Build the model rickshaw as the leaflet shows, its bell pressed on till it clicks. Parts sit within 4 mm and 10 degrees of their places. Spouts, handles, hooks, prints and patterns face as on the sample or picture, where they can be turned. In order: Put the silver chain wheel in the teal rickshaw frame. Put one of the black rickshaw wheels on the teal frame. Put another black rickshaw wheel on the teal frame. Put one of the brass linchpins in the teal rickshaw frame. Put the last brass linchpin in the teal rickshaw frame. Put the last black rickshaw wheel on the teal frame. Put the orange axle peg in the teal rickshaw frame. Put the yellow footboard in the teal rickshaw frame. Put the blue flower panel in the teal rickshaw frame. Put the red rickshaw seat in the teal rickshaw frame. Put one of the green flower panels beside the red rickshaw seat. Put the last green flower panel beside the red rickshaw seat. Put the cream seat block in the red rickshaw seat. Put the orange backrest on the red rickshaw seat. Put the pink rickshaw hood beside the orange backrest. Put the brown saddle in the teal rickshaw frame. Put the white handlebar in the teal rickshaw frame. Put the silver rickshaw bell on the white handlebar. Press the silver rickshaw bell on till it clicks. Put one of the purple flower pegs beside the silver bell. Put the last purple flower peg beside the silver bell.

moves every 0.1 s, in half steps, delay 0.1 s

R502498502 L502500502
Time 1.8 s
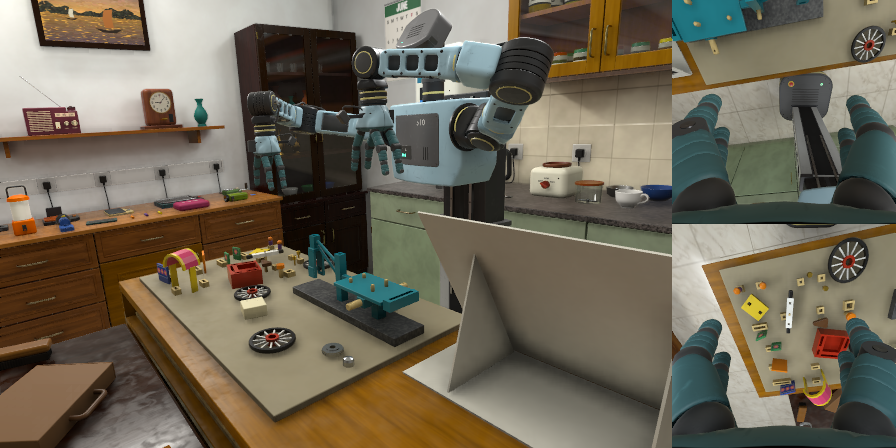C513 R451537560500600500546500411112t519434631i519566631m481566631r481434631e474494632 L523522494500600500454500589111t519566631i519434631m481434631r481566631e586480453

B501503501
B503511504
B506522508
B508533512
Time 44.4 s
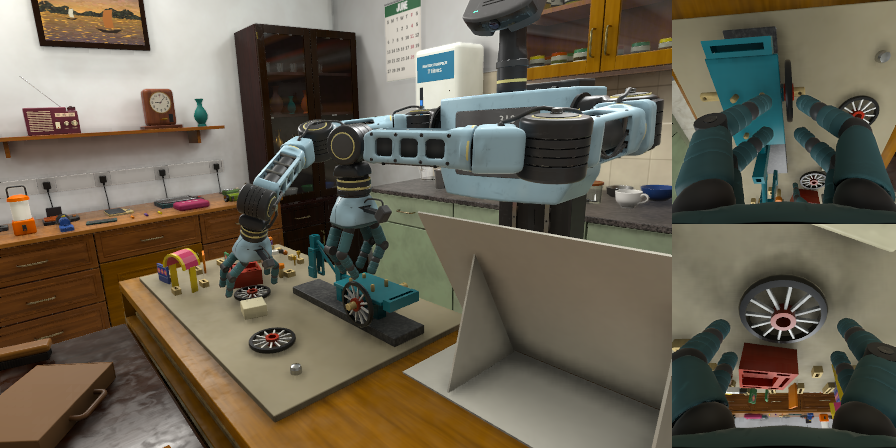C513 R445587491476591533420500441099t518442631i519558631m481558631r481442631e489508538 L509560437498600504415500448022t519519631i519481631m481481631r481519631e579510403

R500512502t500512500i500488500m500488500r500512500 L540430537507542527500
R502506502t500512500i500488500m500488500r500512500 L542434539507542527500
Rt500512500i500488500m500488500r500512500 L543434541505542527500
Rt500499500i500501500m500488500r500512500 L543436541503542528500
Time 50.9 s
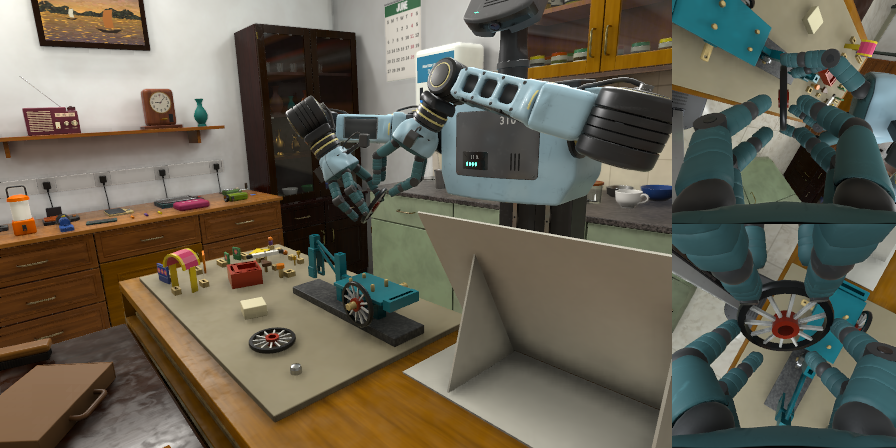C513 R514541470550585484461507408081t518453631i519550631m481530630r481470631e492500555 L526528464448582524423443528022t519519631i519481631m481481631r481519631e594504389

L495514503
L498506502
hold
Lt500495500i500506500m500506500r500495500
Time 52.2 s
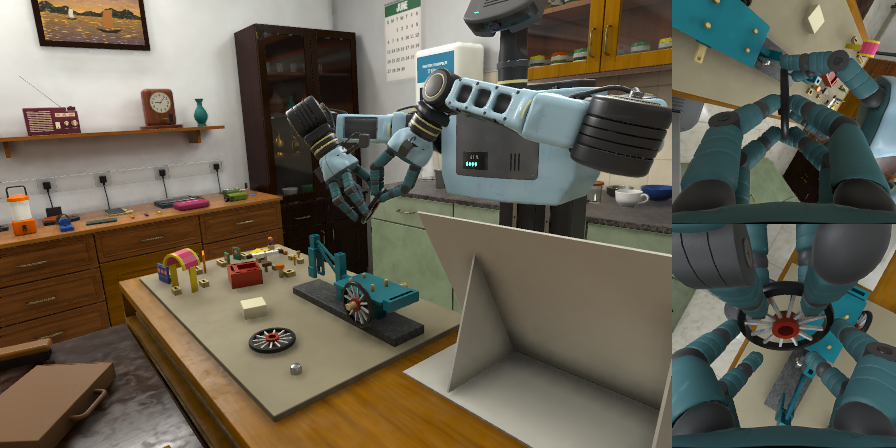C513 R514541470550585484461507408081t518453631i519550631m481530630r481470631e492500555 L524532465448582524423443528004t519510631i519490632m481491632r481511632e593506390

Lt500484492i500524486m500524486r500477487
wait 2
Rt500505500i500492500
Rt500499500i500500501
Rt500498500i500502500m500502500r500498500
Rt500496500i500504500m500505500r500495500
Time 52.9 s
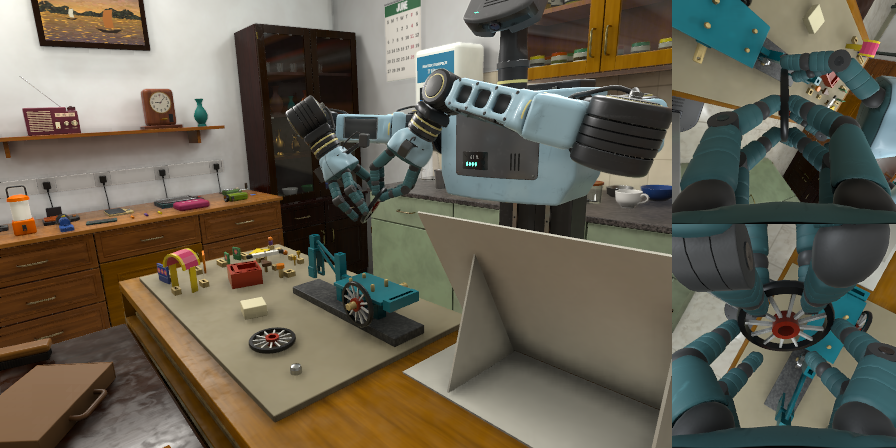C513 R515540470550585485461507408083t518452630i519551631m481530630r481470631e492500555 L524532465448582524423443528001t519509631i519491631m481492631r481509631e593506390

Rt500490500i500510500m500517500r500483500
Rt500486500i500514500m500526500r500474500
Rt500493500i500508500m500522500r500478500
Rt500500501i500499500m500514500
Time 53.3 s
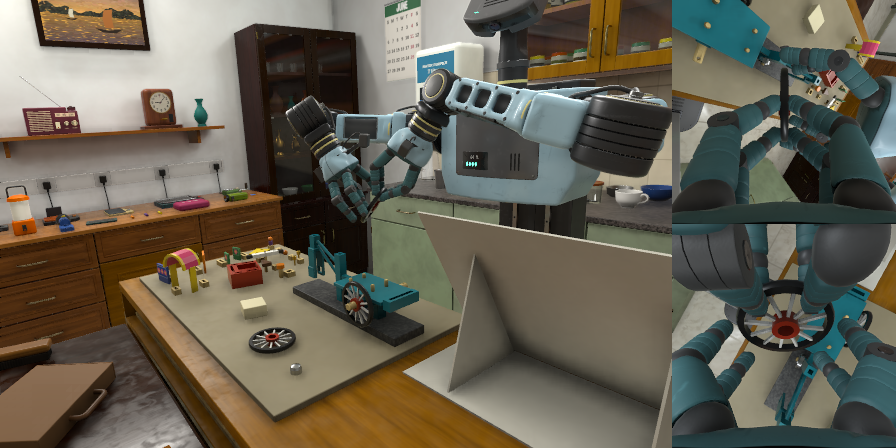C513 R515541470550585484461507408102t518442631i519560631m481543631r481457631e492500555 L524532465448582524423443528001t519509631i519491631m481492631r481510631e593506390

Ri500494500
Rt500502500
Ri500497500
Rr500499500
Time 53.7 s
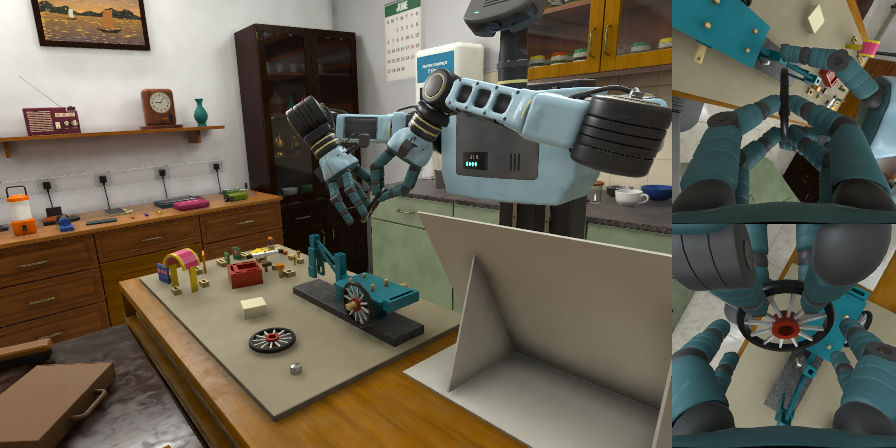C513 R515541470550585484461507408100t518442631i519558631m481557631r481443631e492500555 L524532465448582524423443528001t519509631i519491631m481492631r481510631e593506390

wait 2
R493480504 L515484495500496498500
R480464510502500502500t500507500i500495500m500494500r500507500 L528472488501492494500
R462464534507502507500t500513500i500488500m500488500r500513500 L548470482505482485500
R451478561515506515500t500512500m500488500 L557482481508474476500
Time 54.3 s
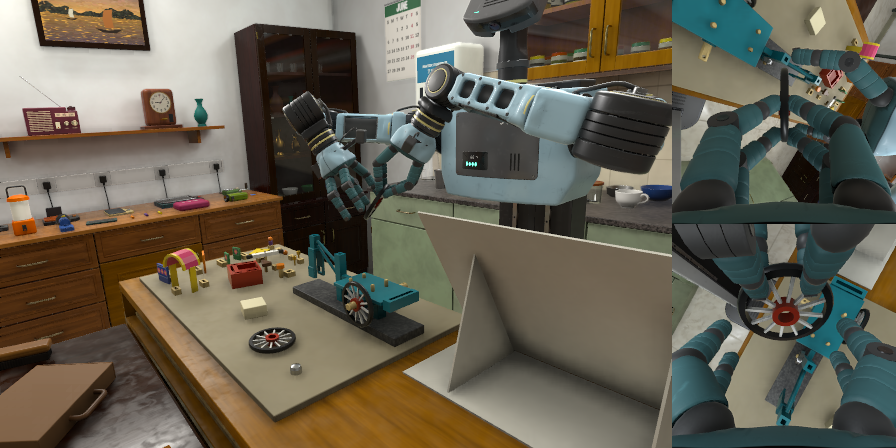C513 R512537471550585485460507408093t518446631i519556631m481555631r481445631e492499555 L526529464449583523421444526001t519509631i519491631m481492631r481510631e594505389

R444506587525510524500t500512500i500489500m500488500r500512500 L558506482509468472500
R441530605531512531500t500512500i500489500m500488500r500512500 L550528486506466468500
R441546616535514534500t500512500i500489500m500488500r500512500e525500562 L538550488506464468500
R442554619536514536500t500512500i500489500m500488500r500512500 L525564493504462469500
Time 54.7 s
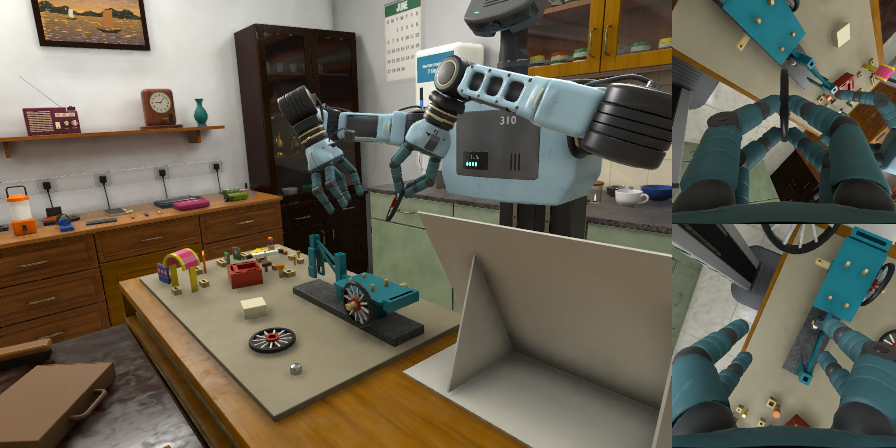C513 R503539485538592494454513412064t518462631i519542631m481541631r481460631e494499561 L535531461458589519411456509001t519509631i519491631m481492631r481510631e596503388

R442556619534514538500t500512500i500488500m500488500r500512500 L517570495504460469500
R442558621532516539500t500512500i500488500m500488500r500512500 L512572498502460471500
R442558621532516540500t500505500i500488500m500488500r500512500 L510572498500460471500
R444558621530516541500t500505500i500493500m500495500r500505500 L508574498498460472500
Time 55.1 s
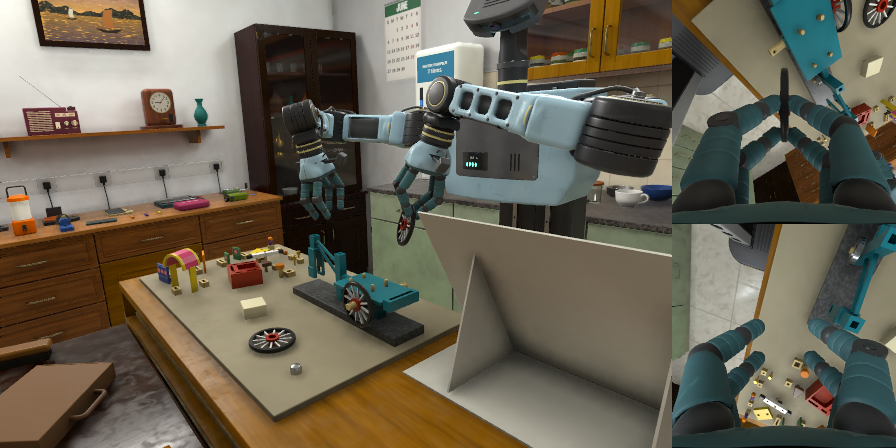C513 R493548504519598508444518419036t518476631i519529631m481527631r481474631e499501572 L538542460470595513405472487001t519509631i519491631m481492631r481510631e594506389

R444558621530516541500t500503500i500494500m500495500r500505500 L508574498498460472500
R444558621529516543500t500502499i500497499m500497499r500503499 L508574498497460474500
R444560621527516544500t500505499i500492498m500491498r500509498 L508574498497460474500
R446560621525514544500t500502500i500496499m500497499r500503499 L505574497495458474500
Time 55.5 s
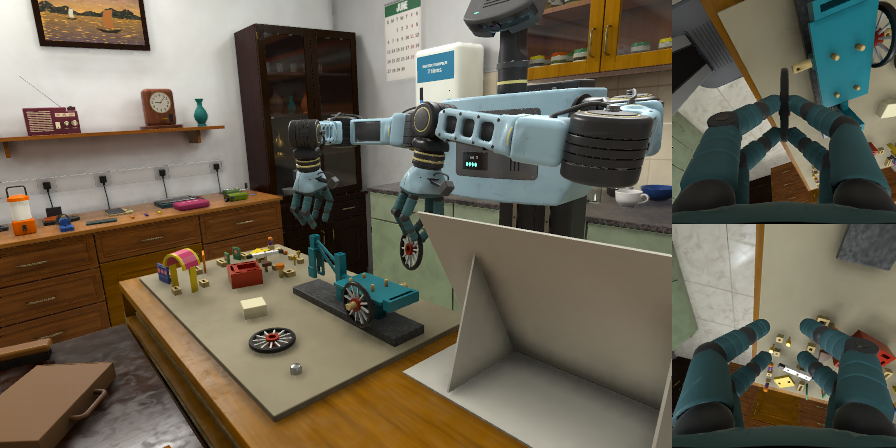C513 R483558524499597522433516427026t518480631i519522631m481521631r481480631e506505583 L539554460483598507407487466001t519509631i519491631m481492631r481510631e590510392

R448558616523514544500t500504499i500493498m500494498r500506498 L503574495493458475500
R449556612523514542500t500498501i500501501m500503501r500497501 L498570492491460477500
R454552599518512541500 L489554486493468483500
R462550585515510536500 L480534480496478489500
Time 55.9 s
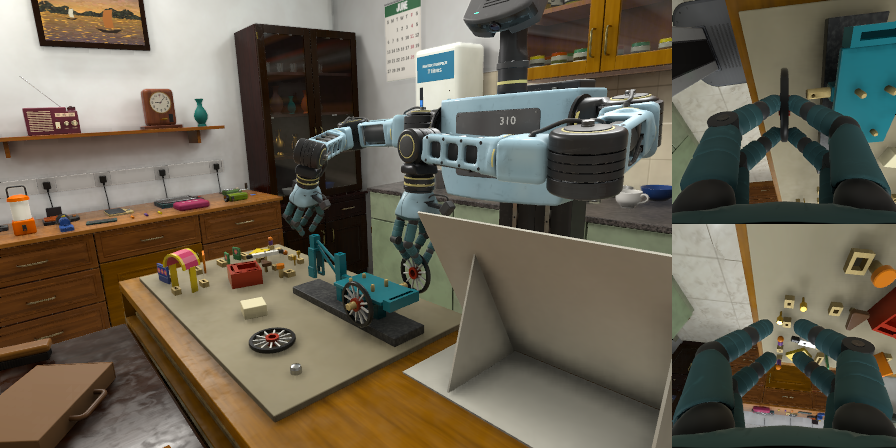C513 R473567542480591535424508435019t518482631i519517630m481517630r481483630e515507591 L539566459496600502416498446001t519509631i519491631m481492631r481510631e586514396

R472548563512506528500 L482516481497486495500
R482546542508504519500
R491532524
hold
